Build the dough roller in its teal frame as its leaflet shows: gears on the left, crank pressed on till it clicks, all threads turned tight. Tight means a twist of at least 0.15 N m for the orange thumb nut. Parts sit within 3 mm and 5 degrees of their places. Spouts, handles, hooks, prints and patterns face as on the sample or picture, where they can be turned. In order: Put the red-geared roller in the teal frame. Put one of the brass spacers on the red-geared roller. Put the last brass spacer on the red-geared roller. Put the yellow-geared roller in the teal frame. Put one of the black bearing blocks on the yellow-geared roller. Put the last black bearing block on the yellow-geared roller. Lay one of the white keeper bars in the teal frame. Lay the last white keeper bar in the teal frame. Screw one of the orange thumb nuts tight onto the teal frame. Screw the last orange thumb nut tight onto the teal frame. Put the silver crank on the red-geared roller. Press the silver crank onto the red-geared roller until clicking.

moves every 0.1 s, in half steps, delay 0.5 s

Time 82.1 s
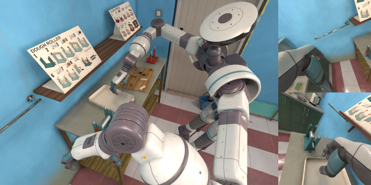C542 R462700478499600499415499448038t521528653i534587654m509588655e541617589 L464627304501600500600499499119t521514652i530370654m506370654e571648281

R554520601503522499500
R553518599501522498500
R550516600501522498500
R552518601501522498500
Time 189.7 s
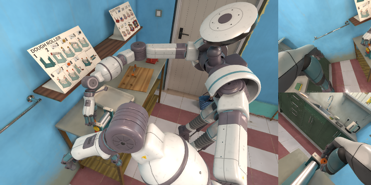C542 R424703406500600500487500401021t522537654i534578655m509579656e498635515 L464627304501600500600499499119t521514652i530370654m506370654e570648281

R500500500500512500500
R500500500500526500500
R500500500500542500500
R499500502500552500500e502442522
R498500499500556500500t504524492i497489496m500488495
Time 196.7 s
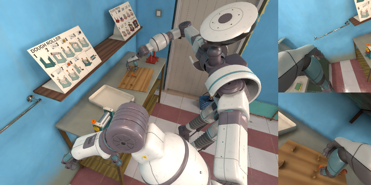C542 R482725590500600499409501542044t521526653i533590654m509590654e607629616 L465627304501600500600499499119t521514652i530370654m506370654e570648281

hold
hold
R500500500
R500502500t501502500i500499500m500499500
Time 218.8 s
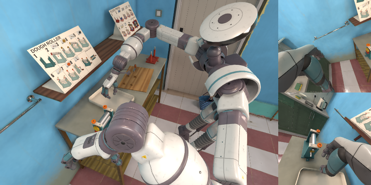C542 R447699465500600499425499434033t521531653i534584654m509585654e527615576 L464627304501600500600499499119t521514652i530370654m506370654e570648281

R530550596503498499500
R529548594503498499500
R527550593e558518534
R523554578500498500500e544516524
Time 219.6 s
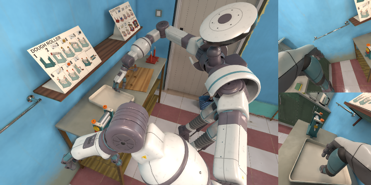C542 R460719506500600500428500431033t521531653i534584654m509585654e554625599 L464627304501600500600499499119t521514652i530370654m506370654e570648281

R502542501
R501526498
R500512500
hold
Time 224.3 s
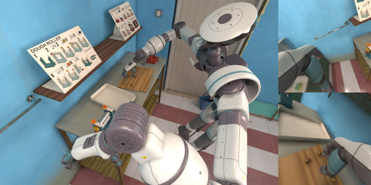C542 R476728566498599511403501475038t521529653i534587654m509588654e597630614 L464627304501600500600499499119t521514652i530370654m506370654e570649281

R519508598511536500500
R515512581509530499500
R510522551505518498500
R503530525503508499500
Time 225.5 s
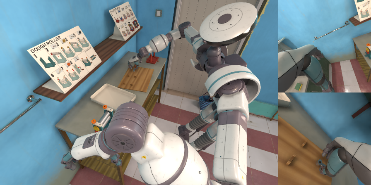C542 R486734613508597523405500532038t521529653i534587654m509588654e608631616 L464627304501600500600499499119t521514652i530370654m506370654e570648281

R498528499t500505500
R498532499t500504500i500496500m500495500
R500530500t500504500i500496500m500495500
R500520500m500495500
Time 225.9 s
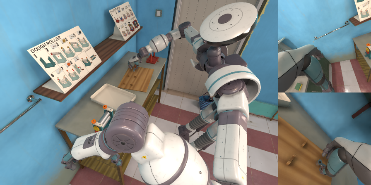C542 R486734613508597523405500532038t521529653i534587654m509588654e608631616 L464627304501600500600499499119t521514652i530370654m506370654e570648281

R500512500t500504500i500496500m500495500
Rt500504500i500496500m500495500
Rt500504500m500495500
Rt500504500i500496500m500495500
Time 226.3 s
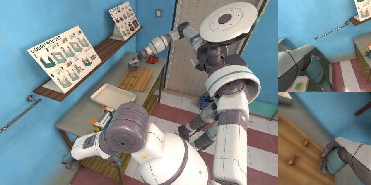C542 R485739613508597523405500532028t521534653i534583654m509582654e605632616 L464627304501600500600499499119t521514652i530370654m506370654e570649281

Rt500499500i500496501m500500499
Ri500496500m500501499
Rt500504499i499500500m500497499
Rt501512497i499498498m500494498
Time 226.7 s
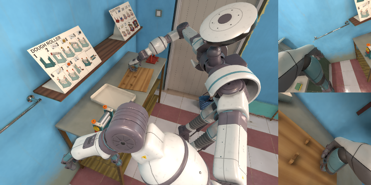C542 R485742613508597523405500532018t522538653i534578654m509576655e604632615 L464627304501600500600499499119t521514652i530370654m506370654e570648281

Rt501516496i499497498m500492498
hold
Rt501512497i499495499
hold
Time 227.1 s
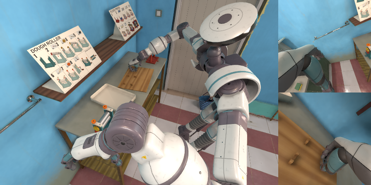C542 R485741613508597523405500532018t521537654i534575655m509576654e604632615 L464627304501600500600499499119t521514652i530370654m506370654e570648281

Rt500513496
hold
Rm499493497
Ri499494498
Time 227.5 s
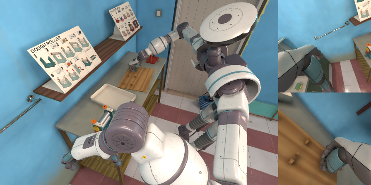C542 R485742613508597523405500532015t522540653i534576654m509574655e604632615 L464627304501600500600499499119t521514652i530370654m506370654e570648281

R500490500t500514496m499492497
R501472498
R496458488497500503500
R493456465490500504500t500515496
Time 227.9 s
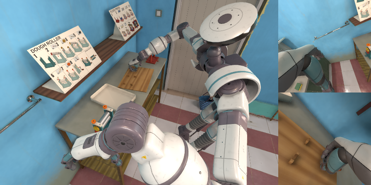C542 R485741613508597523405500532014t522540653i534576655m509574655e604632615 L464627304501600500600499499119t521514652i530370654m506370654e570648281

R488464439483500506500t501516495i499493498m500491496
R483476413475500507500
R480482399472500510500
R478484394470502510500
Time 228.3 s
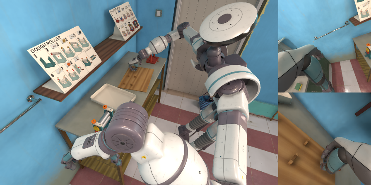C542 R485738613507597523405500532014t522540653i533576654m509574655e605632616 L464627304501600500600499499119t521514652i530370654m506370654e570649281

R479482392470502510500
R479484390470500511500
R480484393468500511500
R480484395468502511500
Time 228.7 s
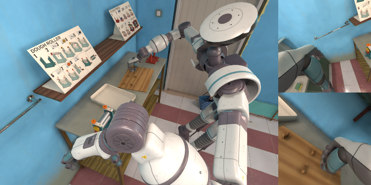C542 R482731598502600509405499532014t522540653i534575654m509574655e607631616 L464627304501600500600499499119t521514652i530370654m506370654e570648281

R480486395470502510500e470498499
R479486392470500511500
R476482387467500513500
R480486389468502511500
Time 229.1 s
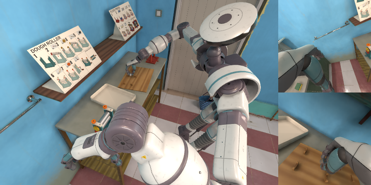C542 R477728574495599487406499533014t522540653i534575654m509574655e604631615 L464627304501600500600499499119t521514652i530370654m506370654e570648281

R480488393470502510500
R480488393470500511500
R480488393470500511500t500516495m499490495
R479488392470502511500
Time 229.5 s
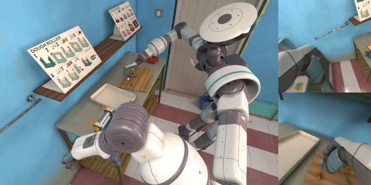C542 R473725551487593466406499534014t522540653i534575654m509574655e598632615 L464627304501600500600499499119t521514652i530370654m506370654e570649281

R479488392470502511500e449536482
R479488392470502511500e450542480
R479486392469502513500e451554476
R481490391470502511500
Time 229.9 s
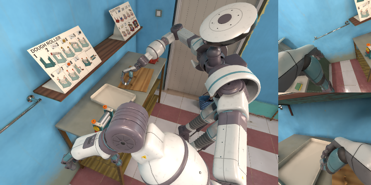C542 R468721527480582447406500535014t522540653i534575654m509574655e590635613 L464627304501600500600499499119t521514652i530370654m506370654e570649281

R479488390470502511500
R477488392469502513500e455584461
R474494393469502513500
R470498393469502513500
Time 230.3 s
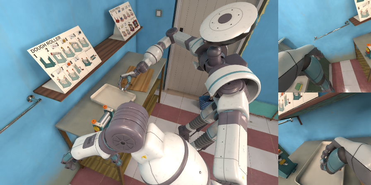C542 R463718503473567431407500536014t522540653i534575654m509574655e579642609 L464627304501600500600499499119t521514652i530370654m506370654e570648281

R466504396470502511500e465614432
R464510402471502512500e470614425
R466520418477502510500e487614424
R477540444483502506500e515614431
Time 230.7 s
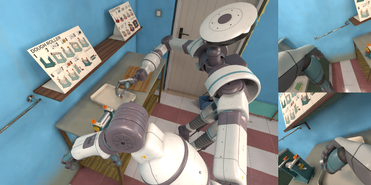C542 R459715480468548418407500536014t522540653i534575654m509574654e569658602 L464627304501600500600499499119t521514652i530370654m506370654e570648281

R487548473490502504500e535602445
R497550492e540580460
R500538500e535556473
R499522502e525536480
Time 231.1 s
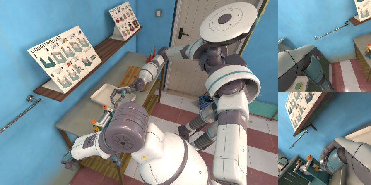C542 R452715458465527410407500537014t522540653i534575654m509574654e561680589 L464627304501600500600499499119t521514652i530370654m506370654e570648281

R499516502500502500500e519524486
R500508500e513516490
Re509512493
hold
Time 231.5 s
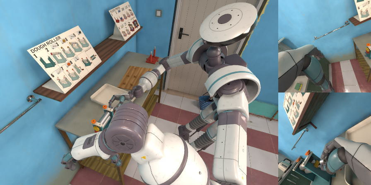C542 R449724452464521409407500537014t522540653i534575654m509574654e566700577 L464627304501600500600499499119t521514652i530370654m506370654e570649281

Rt500515496
hold
hold
R499500497
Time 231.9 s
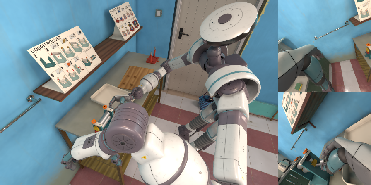C542 R449727452463521409407500538014t522540653i534575654m509574654e570705574 L464627304501600500600499499119t521514652i530370654m506370654e570648281

R500500496504500500500
R500500494507502499500e488492502
R500500494510502497500e491494501
R500502494
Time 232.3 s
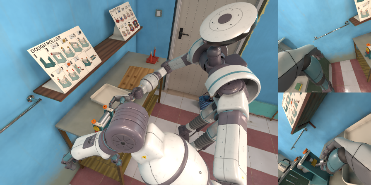C542 R449727452463521409407500538014t521540653i534575654m509573654e570706574 L464627304501600500600499499119t521514652i530370654m506370654e570648281

R497500492504500500500e496504494
R497500492e500510489
R496500490e501512487
R496500490e500512489
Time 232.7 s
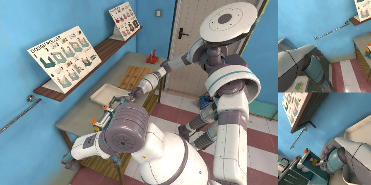C542 R449728451463524410408499538014t521540653i534575654m509573654e569705574 L464627304501600500600499499119t521514652i530370654m506370654e570648281

R497502490
R497500492
R495498491
R496500490
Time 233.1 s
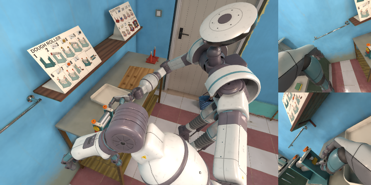C542 R449728450463527411408499539014t521540653i534575654m509573654e568706572 L464627304501600500600499499119t521514652i530370654m506370654e570649281

R496500490
R496500490
R496500490
R497500490
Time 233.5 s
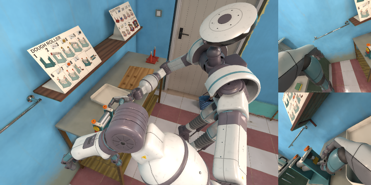C542 R448728448463527411408499539014t521540653i534575654m509573654e568708570 L464627304501600500600499499119t521514652i530370654m506370654e570649281

hold
hold
R497500490t501519494m499489495
Rt502526491i499490496m499486493
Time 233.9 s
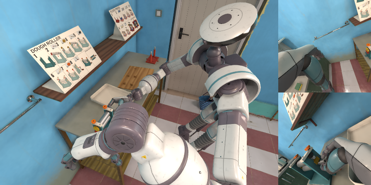C542 R447728446463527411408499539014t521540653i534575654m509573654e567709569 L464627304501600500600499499119t521514652i530370654m506370654e570649281

R496500488t503527490
R495500485i498489496m500485493
R494500483i498490497
R493498480
R492498477t504528490i498489496m499487495
R493498475
R499500497500500500500
R500500496
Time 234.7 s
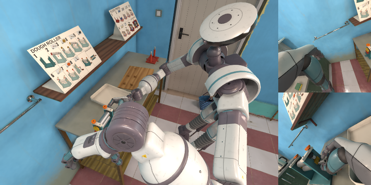C542 R447728446462527411408499539013t520540653i534574654m508573653e566709568 L465626305501600500600499499119t521514652i530370654m506370654e570649281

hold
hold
hold
hold
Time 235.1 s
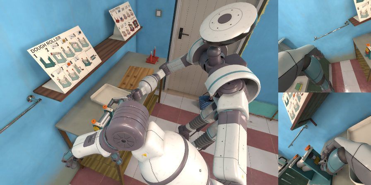C542 R447728445462527411408499539013t520540653i534573653m509573653e566709568 L465626305501600500600499498119t521514652i530370654m506370654e570649281

R500498496498498499500t503526491i498491497m499488495
R503498499t501512497i499496499m499495498
Rt500499500i500499500m500499500
Ri500500499m500501500
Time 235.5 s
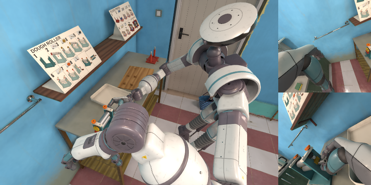C542 R447728446462527411408499539013t520540653i534574653m509573654e566709568 L465626304501600500600499499119t521514652i530370654m506370654e570649281

Rt500499500i500501500
Rm500501500
Rt500499500i500502500m500502500
R502498501t500495500i500506500m500507500
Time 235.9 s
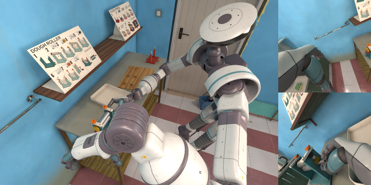C542 R447728446463527411408500538013t520540653i534574654m509573654e567709569 L464627304501600500600499499119t521514652i530370654m506370654e570649281

R506498513t501491499i500512500m500512499
R510500528t501493500i500509501m500512499
R506500533t501497500i500504501m500506500
R495498528m500500501
R478496523e489484511
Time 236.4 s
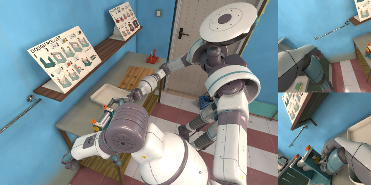C542 R447728446463526411408500538018t520538653i534576654m509575655e567709569 L464627304501600500600499499119t521514652i530370654m506370654e570649281

R465496516e479484504
R465496506e477488497
R477498497e481496493
R488496497e489498496
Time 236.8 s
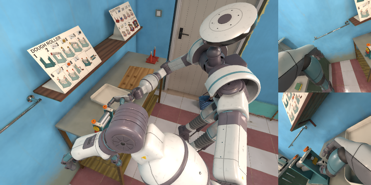C542 R449728450463527411408500538037t521530653i534586655m509588654e570708572 L464627304501600500600499499119t521514652i530370654m506370654e570649281

Re496500499
hold
hold
hold
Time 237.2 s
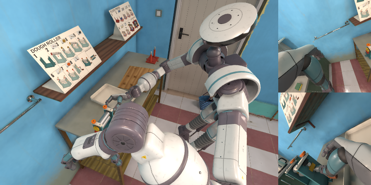C542 R443727453463526411408500538035t521531653i534585655m509586655e566705572 L464627304501600500600499499119t521514652i530370654m506370654e570649281

hold
R499500497
R498500495
R497500492
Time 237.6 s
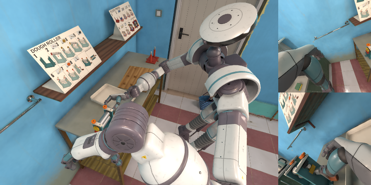C542 R441726453463526411408500538035t521531653i534585655m509586655e565705572 L464627304501600500600499499119t521514652i530370654m506370654e570649281

R496500488
R495502485
R494502483
R493502480t502500501
R492502477
R491504475t503500501
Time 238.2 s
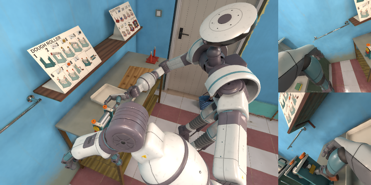C542 R441726453463526411407500538035t521531653i534585655m509586655e565705572 L464626304501600500600499499119t521514652i530370654m506370654e570649281

R490504470t504500501
R489506468502504501500
R488506465t505501501
R488506461
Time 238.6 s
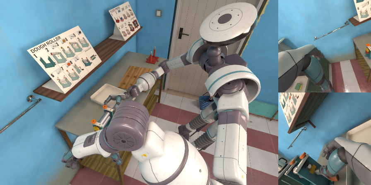C542 R441726453464526410407500537034t519531653i534585655m509586655e564705572 L465626305501600500600499498119t521514652i530370654m506370654e570649281

R487506458t506501501
R496504494500502500500 B500500500
R499506493500504500500t507501501
hold
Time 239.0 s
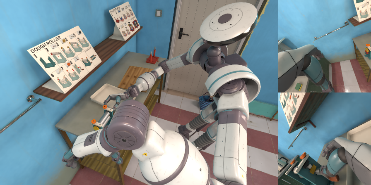C542 R441726453465527410407499536035t519530653i534585655m509586655e563704572 L465626305501600500600499498119t521514652i530370654m506370654e570649281

Rt502500500
Rt501499500
hold
R500502489500504500500t501499500
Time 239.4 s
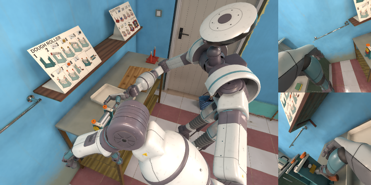C542 R441726453467527410406500534034t523531654i534585655m509586655e563703572 L465626305501600500600499499119t521514652i530370654m506370654e570649281

R506502502500506500500
R511498520t500498501
R518484535
R525468540t498500500
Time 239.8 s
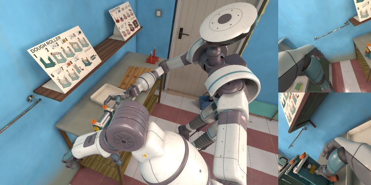C542 R441726453465527410407500536034t523532653i534585655m509586655e564704572 L465626305501600500600499499119t521514652i530370654m506370654e570649281

R527454530e513462542
R527442519e505456541
R520448510e502462533
R515464506e502474522
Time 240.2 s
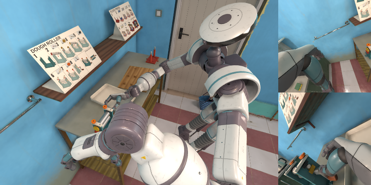C542 R442726455463527411408500538035t523530654i534585655m509586655e566705572 L464627304501600500600499499119t521514652i530370654m506370654e570649281

R507480503e500486511
Re500494506
hold
hold
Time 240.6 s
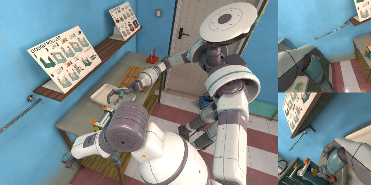C542 R448715461462527411408499539034t522531653i534585655m509586655e570698581 L464626305501600500600499498119t521514652i530370654m506370654e570649281

hold
hold
hold
hold
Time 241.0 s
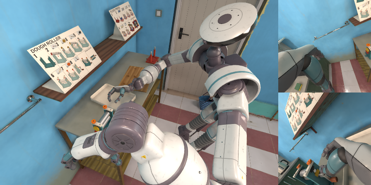C542 R449712462463527411408500539034t522531653i534585655m509586655e570694584 L464627304501600500600499498119t521514652i530370654m506370654e570649281

hold
hold
hold
hold
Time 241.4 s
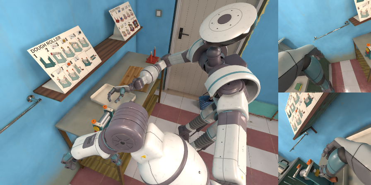C542 R449712462463527411408500539034t522531653i534585655m509586655e570695584 L464627304501600500600499498119t521514652i530370654m506370654e570649281

hold
hold
hold
hold
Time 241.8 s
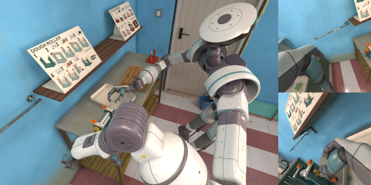C542 R449712462463527411408500539034t521531653i534585655m509586655e570695584 L464627304501600500600499498119t521514652i530370654m506370654e570649281

done
